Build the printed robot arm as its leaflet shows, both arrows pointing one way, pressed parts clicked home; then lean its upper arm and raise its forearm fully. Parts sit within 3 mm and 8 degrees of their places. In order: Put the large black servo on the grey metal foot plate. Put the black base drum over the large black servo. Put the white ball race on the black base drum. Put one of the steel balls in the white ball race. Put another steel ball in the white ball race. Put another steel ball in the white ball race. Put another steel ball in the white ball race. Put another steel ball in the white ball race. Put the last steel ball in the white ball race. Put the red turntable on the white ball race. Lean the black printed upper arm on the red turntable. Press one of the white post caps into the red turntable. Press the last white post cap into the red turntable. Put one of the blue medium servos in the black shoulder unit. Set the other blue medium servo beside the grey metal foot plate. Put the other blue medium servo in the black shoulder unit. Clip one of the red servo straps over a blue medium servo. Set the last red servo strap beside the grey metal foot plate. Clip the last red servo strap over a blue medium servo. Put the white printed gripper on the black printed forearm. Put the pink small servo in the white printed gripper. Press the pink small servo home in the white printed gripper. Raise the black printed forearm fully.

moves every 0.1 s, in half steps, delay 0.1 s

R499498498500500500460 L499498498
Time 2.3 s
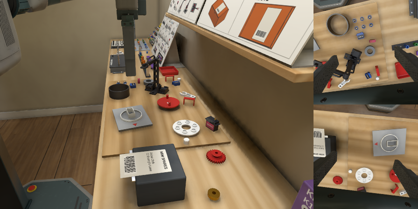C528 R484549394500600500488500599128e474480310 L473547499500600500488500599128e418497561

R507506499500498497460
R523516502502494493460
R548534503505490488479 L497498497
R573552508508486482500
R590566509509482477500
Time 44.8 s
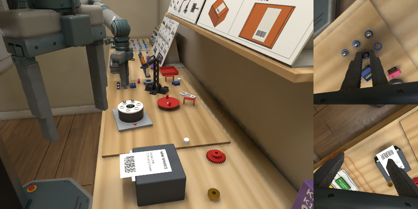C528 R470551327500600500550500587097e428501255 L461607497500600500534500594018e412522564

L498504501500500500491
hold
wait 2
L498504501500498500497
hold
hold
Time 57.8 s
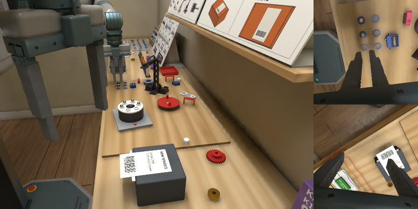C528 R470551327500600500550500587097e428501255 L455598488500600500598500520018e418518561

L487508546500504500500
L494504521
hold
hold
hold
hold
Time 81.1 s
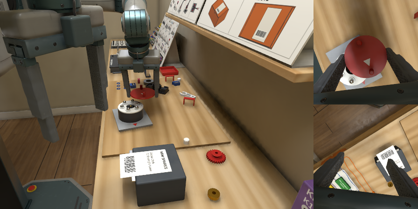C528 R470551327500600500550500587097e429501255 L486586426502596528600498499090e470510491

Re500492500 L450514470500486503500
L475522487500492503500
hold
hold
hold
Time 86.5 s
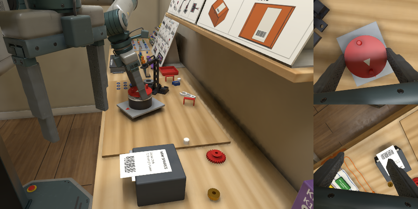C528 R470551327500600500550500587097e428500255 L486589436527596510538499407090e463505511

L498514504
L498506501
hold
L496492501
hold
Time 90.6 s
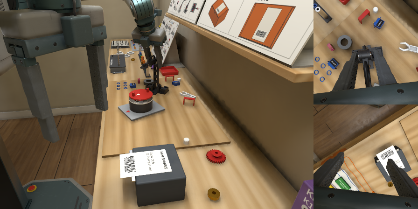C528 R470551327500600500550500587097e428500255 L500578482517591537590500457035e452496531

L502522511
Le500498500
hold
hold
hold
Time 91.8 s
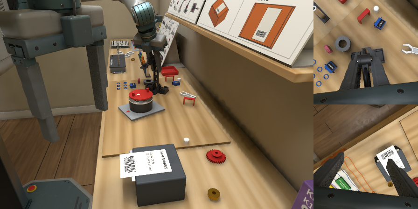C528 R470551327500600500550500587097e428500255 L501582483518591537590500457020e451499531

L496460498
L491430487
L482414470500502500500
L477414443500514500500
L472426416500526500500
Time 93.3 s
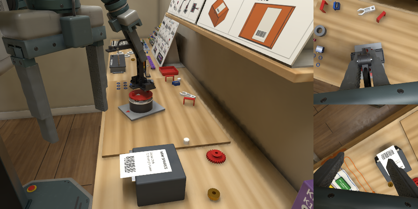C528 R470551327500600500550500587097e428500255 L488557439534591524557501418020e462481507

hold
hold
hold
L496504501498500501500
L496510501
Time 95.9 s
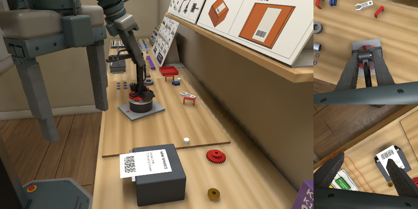C528 R470551327500600500550500587097e428500255 L485559437534591522556500417030e463484506

L470424481500498500500
L476430481498494501500
L484438479496490501500
L499456472491480502500
L512474465484472503500
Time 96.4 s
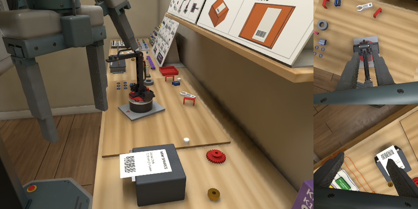C528 R470551327500600500550500587097e428500255 L481544432533592522559499419030e461474502

L524502461480464504500
L533526458480460504500e517528477
L537548457480458504500e522540473
L541560456479458503503
L544564456479460503500
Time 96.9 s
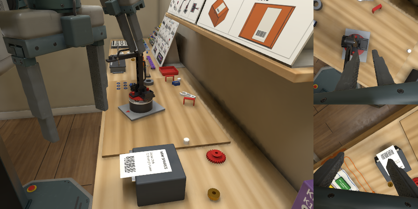C528 R470551327500600500550500587097e428500255 L487547423524596518579492439030e463476497

L543566455477460504500
L543566455477460504500
L543566455477460504500
L544566453479460503500
L546566455479458503500
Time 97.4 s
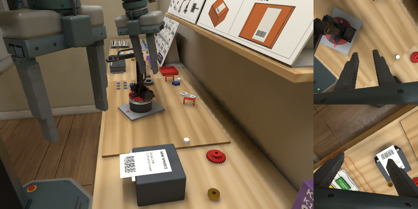C528 R470551327500600500550500587097e428500255 L497562413516598508594487467033e468489492

L543566455479458503500
L543566455476460503500
L544564453476460503500e507556478
L546564455477460504500e506558476
L547564454479458503500
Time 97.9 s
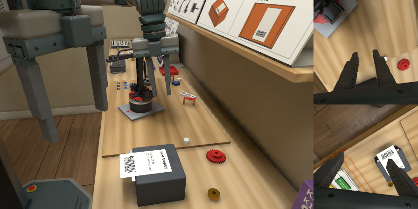C528 R470551327500600500550500587097e428500255 L507576403512599496599488499033e470503487

L544564453479458503500
L546564452477458501500
L544562453476460503500
L546562455477460504500
L544560456479462503500
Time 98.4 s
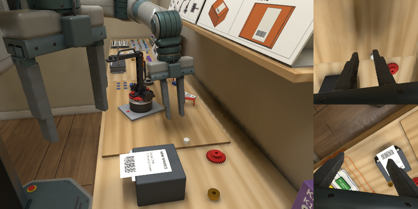C528 R470551327500600500550500587097e428500255 L517590393512598484595494531033e471515480

L538550462483468502500
L529538472487474501500
L515520484492484499500
L506508495
hold
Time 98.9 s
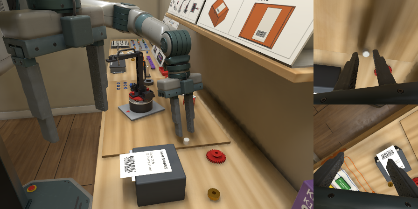C528 R470551327500600500550500587097e428500255 L524600386513596477587500550033e470525474

L500496503499500498500
hold
L498500501
L499514496
L502528493498502501500
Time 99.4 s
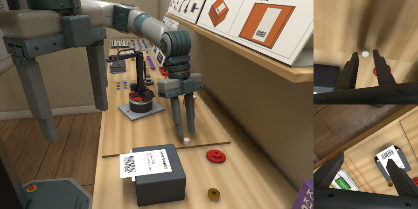C528 R470551327500600500550500587097e428500255 L524600386514596476586500550033e470526475

L502534490e497518479
L502530493
L499518496
L499506498
L498500501500500497500
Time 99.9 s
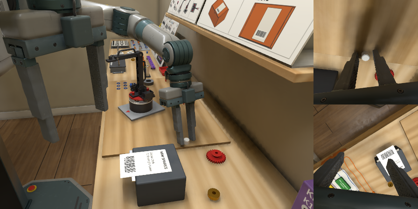C528 R470551327500600500550500587097e428501255 L525606384513596476587501549033e470529472

hold
hold
L498496501500500500475
hold
hold
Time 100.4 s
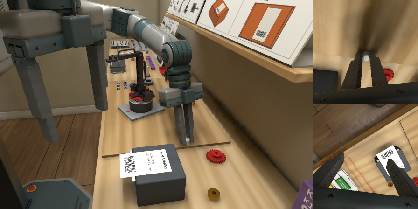C528 R470551327500600500550500587097e428500255 L525606384514596476587500549017e470529472

hold
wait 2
L492484512
L486470520
L482460529499504498500
L478458532500508500500
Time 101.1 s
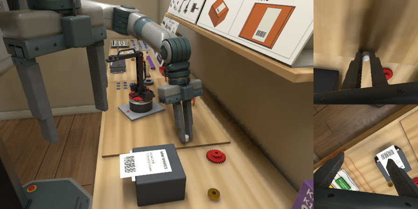C528 R470551327500600500550500587097e428500255 L524603386514596476587500550017e470528474

L471456543500518500500
L464448553500526500500
L454438566498536501500
L446430578498542501500e488460590
L445430580500544500500e484464588
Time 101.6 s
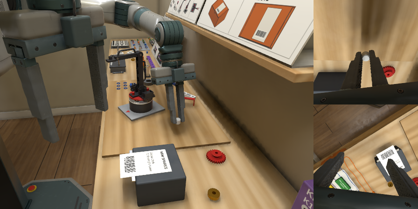C528 R470551327500600500550500587097e428501255 L517593396511596473594499534017e469523487

L448434574500540500500e485464574
L456448562501536502500
L465456554501532502500
L468466549501528502500
L474472546500526500500
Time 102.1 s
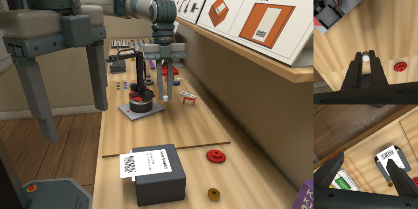C528 R470551327500600500550500587097e428500255 L508581410503596472600499507017e466516504

L476478545500526500500
L477482544498528501500
L479488540498528501500
L482492540500528500500
L483498541500528500500
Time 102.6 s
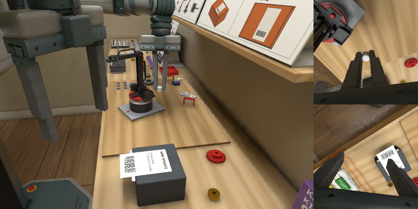C528 R470551327500600500550500587097e428500255 L504577419497596471599499487017e463514512

L484502543500530500500
L485508550501536502500
L483512554500542500500e487506525
L485514558500544500500
L483514557500544500500
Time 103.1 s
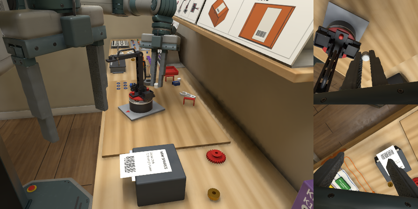C528 R470551327500600500550500587097e428500255 L501579429490596473593499462017e460516518

L484512548500540500500
L486508539501534502500
L488506529501530502500
L487504522503528500500
L485502519502530499500
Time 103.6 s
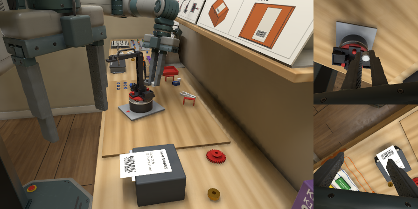C528 R470551327500600500550500587097e428500255 L498581438483596477579500439017e458517521

L482502516502532499500
L481500514502532499500
L478500511503532500500
L478500508503526500500
L480502507500522500500
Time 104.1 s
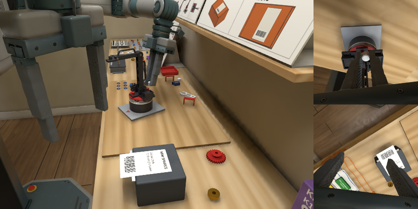C528 R470551327500600500550500587097e428500255 L494582441478596483563500422017e458517521

L487502506
L491502505
L497500503500502500500
hold
hold
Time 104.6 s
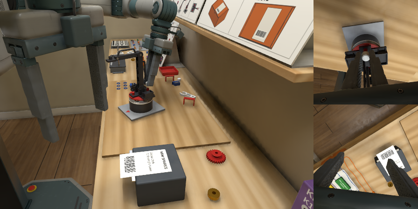C528 R470551327500600500550500587097e428500255 L493582442477596484557500418017e458518521

L496504501502500499500e502494499
L496510501
L496514501502500499500
L497516500
L497520500
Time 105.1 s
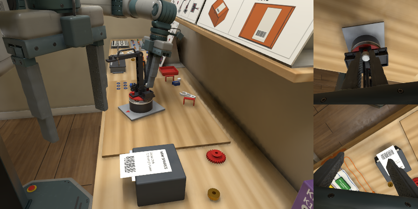C528 R470551327500600500550500587097e428501255 L492584441477596485556501417017e458517521

L497520500
L498514501500500497500
hold
hold
L497502503
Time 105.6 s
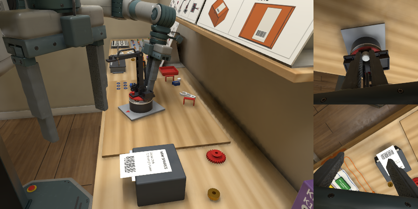C528 R470551327500600500550500587097e428501255 L492587441478597486556501417017e458519521

hold
hold
L497508503
L496512501
L496516501502500499500
L497520500
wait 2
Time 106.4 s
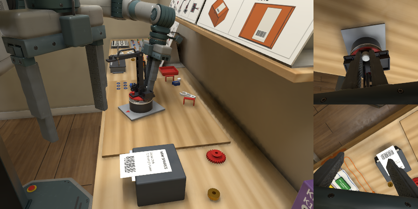C528 R469551327500600500550500587097e428501255 L492587441479597486556500417017e458519521

L496510501
L497500503498500501500
L498494501
L498492501
hold
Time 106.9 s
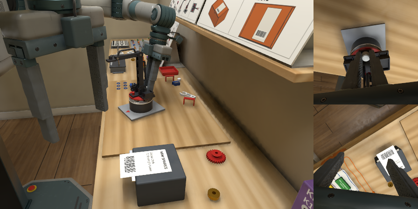C528 R470551327500600500550500587097e428501255 L492587441478597486556501417017e458520521

hold
hold
L498492501500500500510
L498492501500500500506
hold
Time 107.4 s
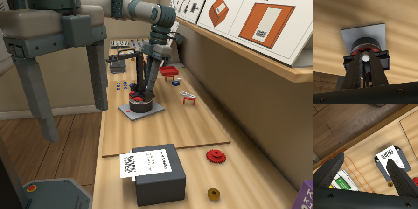C528 R470551327500600500550500587097e428501255 L492587441478597486556500417024e458519521

hold
L497490503
L502478506
L506466513502498499500
L511470528506492495500
L513486542513484491500
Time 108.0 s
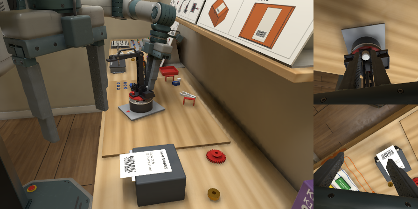C528 R470551327500600500550500587097e428501255 L493585442479597486557501418023e458518521

L515506556519478486500
L518512566524472482500e489480520
L518514569527472479500e489478520
L518512564530470479500e495478510
L517512559531470481500e503482497
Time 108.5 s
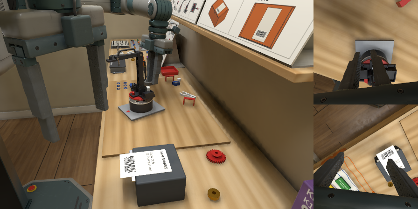C528 R470551327500600500550500587097e428500255 L497584453490599497569505428023e456513526

L518510554531470481500
L519508552530470482500
L518508551530470482500
L516506552530470482500
L516506549531470481500
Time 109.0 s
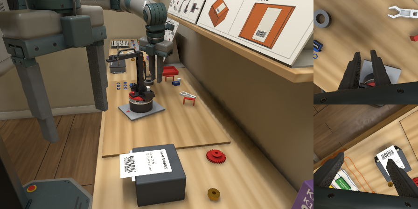C528 R470551327500600500550500587097e428501255 L501587465502598518584508447023e456510525

L515506551531472481500
L518508551530472482500
L526512560529474485500
L538516568531474487500
L551522580533476490500
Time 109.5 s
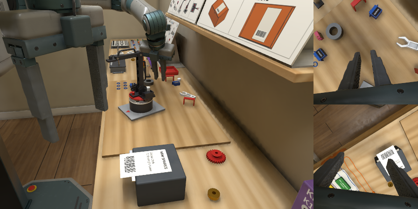C528 R470551327500600500550500587097e428501255 L505589476508591540594506468023e459510521

L562526589536474490503
L569526594536474490500
L570526596538474488500e524530442
L568526597538476488500e526530432
L564524592536478490500e525540428
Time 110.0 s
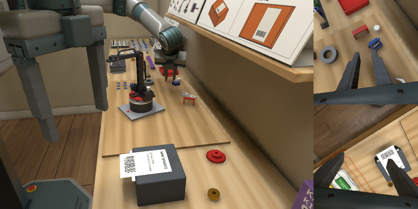C528 R470551327500600500550500587097e428501255 L518595494504577563599505488026e463514512

L555518579532482491500e520540432
L540516558523486493500
L523508536513492494500
hold
hold
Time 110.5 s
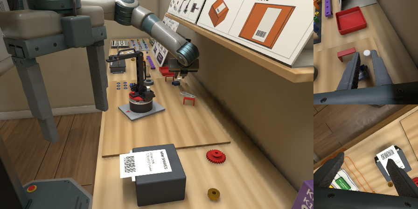C528 R470551327500600500550500587097e428501255 L529599509497562578600501503026e467521500

L498498501
hold
L498500501
L498512513501500502500
L495526525
L495532531
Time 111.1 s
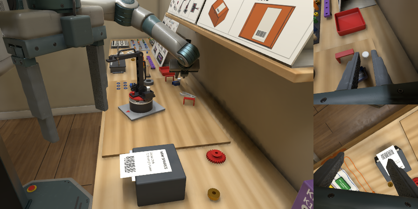C528 R470551327500600500550500587097e428501255 L530600510498562579600500503026e467522500

L497528527
L496516517
L497506508
hold
hold
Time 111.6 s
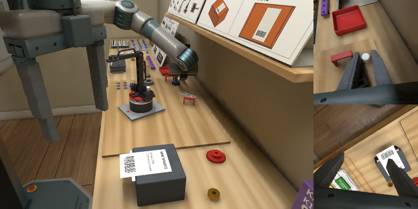C528 R470551327500600500550500587097e428501255 L530605514497561579600500503026e466525501

L498498501500500500482
hold
hold
hold
hold
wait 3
